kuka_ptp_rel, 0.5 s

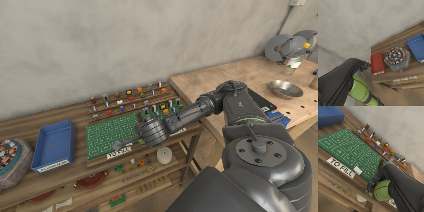R joints 61 60 -83 141 30 -95 97, 362 -214 45, 0 0 -100, 95 -30 0, 0, tips 14 41 124, 17 52 125, 6 44 68, -10 41 61, -22 41 55. L joints -10 118 26 105 104 -62 29, 459 370 331, 0 0 -100, -100 0 0, 96, tips 15 12 123, 21 -106 124, 4 -106 125, -13 -107 122, -28 -104 102. Torso joints 440. Base. Head -42 43. Camera 81 -55 552, 55 -48 -69, -66 -75 0

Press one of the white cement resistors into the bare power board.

R: PTP_REL {A1 0.76, A2 3.17, A3 0.15, A4 0.69, A5 0.85, A6 6.42, A7 -7.08}
R: GRIP(11.9)
R: SET_thumb({thumb_x -0.1, thumb_y -20.3, thumb_z 1.5})
R: SET_index({index_x -1.2, index_y 19.6, index_z 1.7})
R: SET_middle({middle_x 0.0, middle_y 0.0, middle_z 1.0})
R: SET_ring({ring_x -0.5, ring_y 0.5, ring_z 2.6})
R: SET_little({little_x -0.5, little_y 0.4, little_z 2.1})
L: PTP_REL {A1 0.26, A2 -0.11, A3 -0.04, A4 0.20, A5 -0.08, A6 -0.14, A7 0.10}
